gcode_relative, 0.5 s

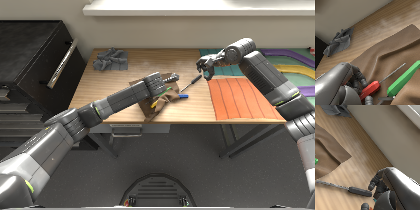R 603 -221 853, 0 0 -100, 91 42 0, 16, tips 17 25 107, 17 69 108, 6 44 74, -10 40 66, -21 39 59. L 529 46 780, 0 0 -100, -88 -47 0, 8, tips 17 -30 107, 18 -62 108, 6 -43 74, -10 -40 66, -22 -39 59. Base. Head 0 52. Camera 101 -1 1338, 56 0 -83, 0 -100 0

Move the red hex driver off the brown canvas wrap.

T1 G91 G1 X0.0 Y0.0 Z0.0 A0.0 B0.0 C0.0 S16.4
T2 G91 G1 X0.0 Y0.0 Z0.0 A0.0 B0.0 C0.0 S0.0
T2 M100 (thumb) 1.4 -7.8 -3.4
T2 M100 (index) 0.7 7.1 -3.9
T2 M100 (middle) 0.0 0.1 -3.2
T2 M100 (ring) 0.0 0.1 -2.9
T2 M100 (little) 0.8 0.0 -3.0
